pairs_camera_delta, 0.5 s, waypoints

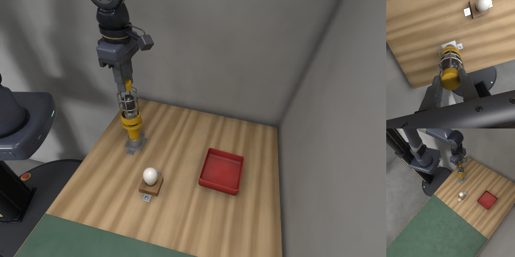R -180 -121 595, -7 70 71, -26 68 -69, 30. Camera 604, 7 -69 -72

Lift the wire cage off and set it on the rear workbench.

position x=+5 y=-48 z=-49 rotation rx=-1.2 ry=+10.5 rz=+10.9 grip=-29
